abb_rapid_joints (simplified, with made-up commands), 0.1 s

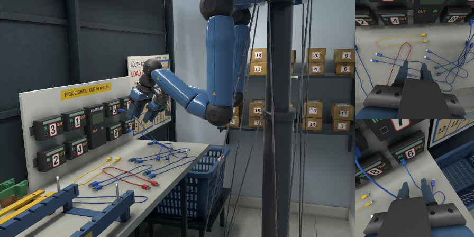R joints -6 -3 107 -16 -69 25, 551 -229 154, 60 -20 -77, -32 -95 0, 34. L joints -11 -7 133 2 -96 -3, 453 133 244, 48 -13 -87, -27 -96 0, 34. Torso joints 801. Base. Camera -189 1410 495, 33 -93 -19, -94 -33 -3
T_ROB_R: MoveAbsJ [-5.6,-2.5,107.3,-16.4,-68.7,25.2], v10, fine, tool0;
T_ROB_R: g_MoveTo 33.9;
T_ROB_L: MoveAbsJ [-11.2,-7.1,133.2,2.1,-96.2,-3.4], v10, fine, tool0;
T_ROB_L: g_MoveTo 34.4;
Set_torso [801.1];
Set_base [0.0,0.0,0.0];

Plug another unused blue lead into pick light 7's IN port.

T_ROB_R: MoveAbsJ [-3.2,-5.4,103.6,-19.4,-63.4,31.1], v300, fine, tool0;
T_ROB_L: MoveAbsJ [-11.3,-7.0,133.2,2.0,-96.2,-3.4], v10, fine, tool0;
Set_base [-0.2,0.1,0.0];
